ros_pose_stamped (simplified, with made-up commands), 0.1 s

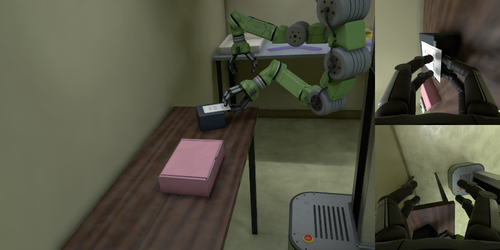R 464 -321 131, -12 1 -99, -99 11 12, 79, tips 19 -48 146, 18 47 147, -18 47 147, -18 -47 146. L 494 5 79, 80 33 -50, -47 -18 -87, 14, tips 19 14 147, 18 -16 147, -18 -16 147, -18 16 147. Base. Camera 214 1354 673, 30 -85 -44, -95 -28 -12
right_pose: {position: {x: 0.4641, y: -0.3207, z: 0.1314}, orientation: {x: 0.666, y: -0.743, z: -0.043, w: 0.040}}
right_gripper: {position: 0.0791}
right_thumb: {thumb_x: 0.0185, thumb_y: -0.0476, thumb_z: 0.1465}
right_index: {index_x: 0.0184, index_y: 0.0474, index_z: 0.1465}
right_middle: {middle_x: -0.0184, middle_y: 0.0474, middle_z: 0.1468}
right_ring: {ring_x: -0.0184, ring_y: -0.0473, ring_z: 0.1464}
left_pose: {position: {x: 0.4939, y: 0.0047, z: 0.0794}, orientation: {x: -0.716, y: 0.486, z: -0.277, w: 0.417}}
left_gripper: {position: 0.0144}
left_thumb: {thumb_x: 0.0187, thumb_y: 0.0140, thumb_z: 0.1468}
left_index: {index_x: 0.0184, index_y: -0.0164, index_z: 0.1465}
left_middle: {middle_x: -0.0184, middle_y: -0.0157, middle_z: 0.1467}
left_ring: {ring_x: -0.0184, ring_y: 0.0159, ring_z: 0.1466}
base: {forward: 0.0000, left: 0.0000, turn_left: 0.000}

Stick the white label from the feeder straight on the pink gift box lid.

right_pose: {position: {x: 0.4640, y: -0.3207, z: 0.1314}, orientation: {x: 0.666, y: -0.743, z: -0.042, w: 0.040}}
right_thumb: {thumb_x: 0.0186, thumb_y: -0.0474, thumb_z: 0.1465}
right_index: {index_x: 0.0184, index_y: 0.0475, index_z: 0.1469}
right_middle: {middle_x: -0.0184, middle_y: 0.0477, middle_z: 0.1468}
right_ring: {ring_x: -0.0184, ring_y: -0.0470, ring_z: 0.1467}
left_gripper: {position: 0.0057}
left_thumb: {thumb_x: 0.0187, thumb_y: 0.0090, thumb_z: 0.1468}
left_index: {index_x: 0.0184, index_y: -0.0114, index_z: 0.1465}
left_middle: {middle_x: -0.0184, middle_y: -0.0107, middle_z: 0.1467}
left_ring: {ring_x: -0.0184, ring_y: 0.0109, ring_z: 0.1466}
